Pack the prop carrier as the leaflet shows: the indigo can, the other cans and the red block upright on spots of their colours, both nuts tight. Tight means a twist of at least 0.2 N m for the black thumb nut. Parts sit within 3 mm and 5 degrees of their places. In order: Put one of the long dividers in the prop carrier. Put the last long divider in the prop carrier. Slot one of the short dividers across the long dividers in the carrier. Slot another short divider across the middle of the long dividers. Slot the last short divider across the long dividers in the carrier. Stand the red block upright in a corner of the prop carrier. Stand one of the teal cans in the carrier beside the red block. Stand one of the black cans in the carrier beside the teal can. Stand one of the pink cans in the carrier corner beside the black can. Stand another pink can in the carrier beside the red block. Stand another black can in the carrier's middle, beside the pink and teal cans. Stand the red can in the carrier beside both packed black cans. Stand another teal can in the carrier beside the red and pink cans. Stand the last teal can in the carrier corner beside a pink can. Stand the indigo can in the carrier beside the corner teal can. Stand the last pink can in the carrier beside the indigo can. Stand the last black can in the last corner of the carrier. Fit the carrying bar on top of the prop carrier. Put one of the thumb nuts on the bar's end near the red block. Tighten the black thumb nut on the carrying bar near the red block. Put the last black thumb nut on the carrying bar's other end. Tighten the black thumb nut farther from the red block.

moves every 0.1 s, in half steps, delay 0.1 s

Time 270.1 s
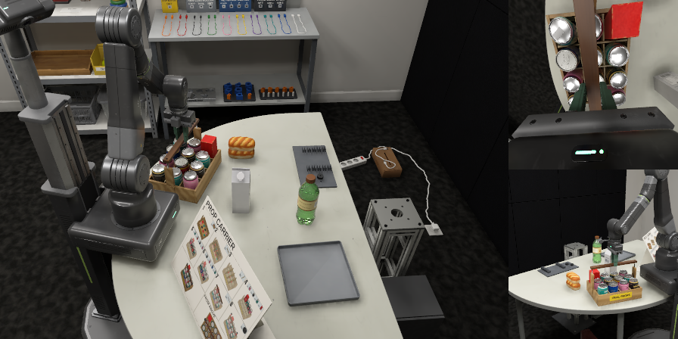C541 R430749583499600500596500471024e407615534

hold
hold
R502500499
R504500499
hold
R501500497
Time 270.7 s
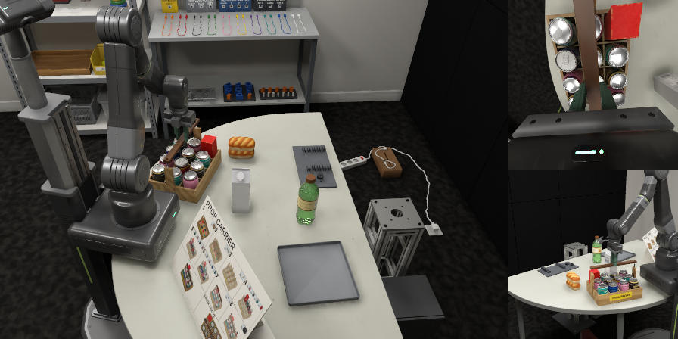C541 R431749584499600500596500471024e407615535

hold
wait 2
R499500498501502497500
R499504498
R499506498
R501506497
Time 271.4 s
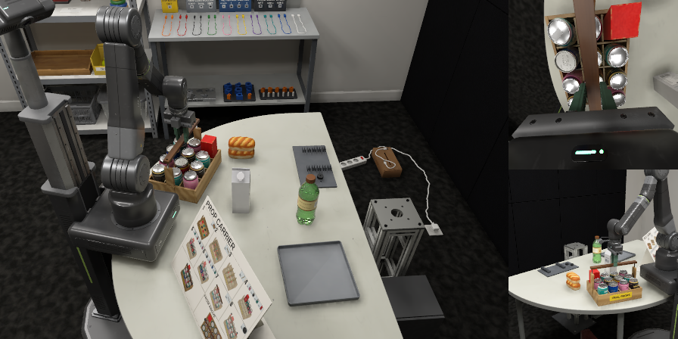C541 R431750583501600500596499470024e407616535

R501506497
R499506498
R499508498
R501508497
R501508497
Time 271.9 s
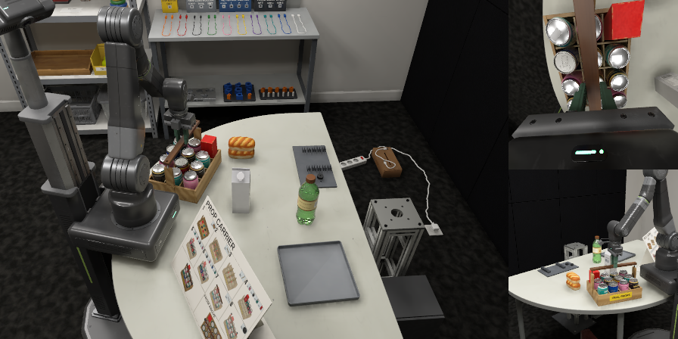C541 R431752584501600500596499470024e407617537

R501508497
R499508498
R499510498
R501510497
R501508497
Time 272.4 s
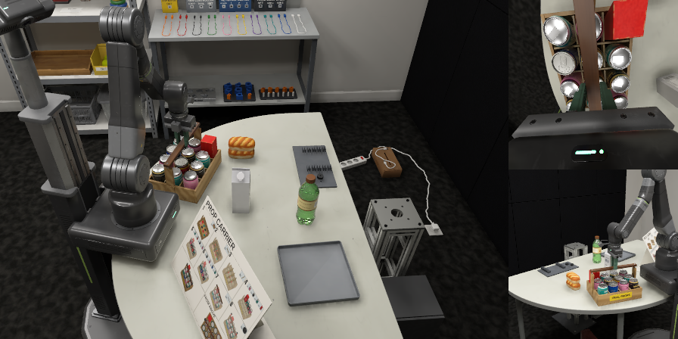C541 R431755583501600500596499470024e407618540

R501508497
R499506498
R499504498
R499502498
R502502499
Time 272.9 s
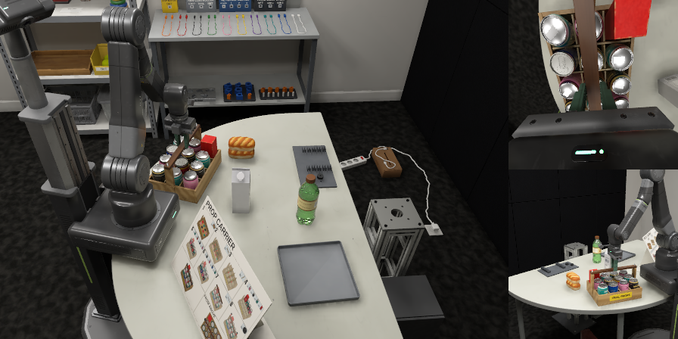C541 R431757583501600500596499470024e407618542

hold
hold
R501500497
hold
hold
hold
R501498497
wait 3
R499500498500500500517
hold
hold
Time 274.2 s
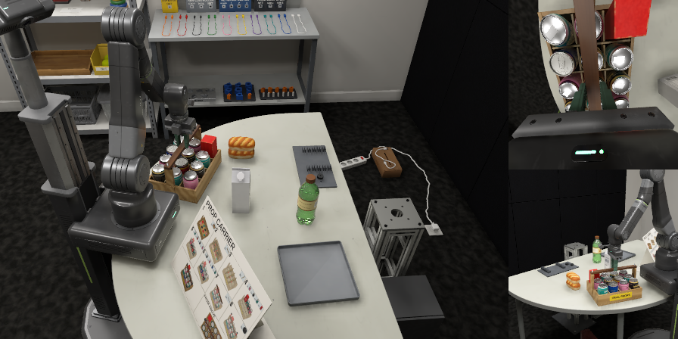C541 R431757583501600500596499470024e407618542

hold
hold
hold
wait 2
R502488499
R502476499
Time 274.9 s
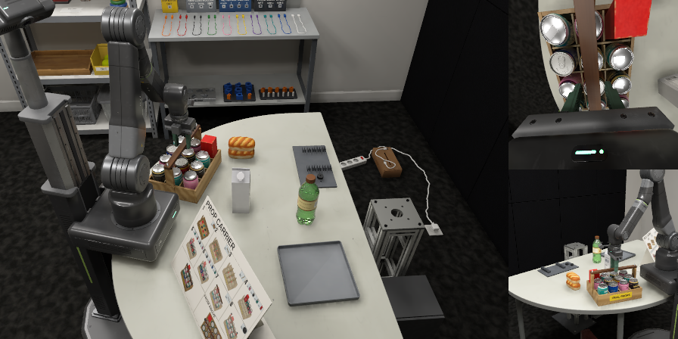C541 R431756583501600500596499470041e407618541

R510466498
R523462498
R546472498501498502500
R571488497
R597508496500498500500
